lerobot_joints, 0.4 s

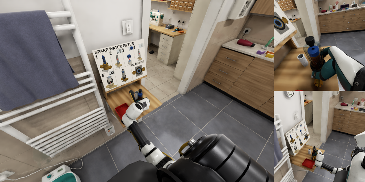R joints 4 3 95 -45 -70 122, 487 -373 71, 69 -13 -71, -19 -98 0, 53, tips 16 12 124, 24 79 125, 6 80 125, -10 40 59, -21 40 54. Torso joints 378. Base. Head -35 43. Camera 69 -49 684, 59 -42 -69, -57 -82 1
{"j1.pos": 4.4, "j2.pos": 3.2, "j3.pos": 95.0, "j4.pos": -44.9, "j5.pos": -69.9, "j6.pos": 122.5, "grip.pos": 56, "thumb_x.pos": 15.9, "thumb_y.pos": 11.5, "thumb_z.pos": 124.3, "index_x.pos": 23.9, "index_y.pos": 79.3, "index_z.pos": 125.2, "middle_x.pos": 5.9, "middle_y.pos": 80.3, "middle_z.pos": 124.9, "ring_x.pos": -9.8, "ring_y.pos": 39.9, "ring_z.pos": 59.2, "little_x.pos": -21.4, "little_y.pos": 40.2, "little_z.pos": 53.7, "t1.pos": 377.8, "forward.pos": 0.0, "left.pos": 0.0, "turn_left.pos": 0.0, "pan.pos": -34.5, "tilt.pos": 42.7}

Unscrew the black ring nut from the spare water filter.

{"j1.pos": -8.0, "j2.pos": 25.9, "j3.pos": 106.0, "j4.pos": -1.9, "j5.pos": -45.6, "j6.pos": 92.9, "grip.pos": 40, "thumb_x.pos": 14.8, "thumb_y.pos": 26.8, "thumb_z.pos": 122.4, "index_x.pos": 23.1, "index_y.pos": 72.7, "index_z.pos": 124.9, "middle_x.pos": 5.9, "middle_y.pos": 73.9, "middle_z.pos": 123.9, "ring_x.pos": -9.8, "ring_y.pos": 41.3, "ring_z.pos": 56.6, "little_x.pos": -21.5, "little_y.pos": 41.8, "little_z.pos": 50.8, "t1.pos": 377.8, "forward.pos": 0.0, "left.pos": -0.2, "turn_left.pos": 0.0, "pan.pos": -34.5, "tilt.pos": 42.7}
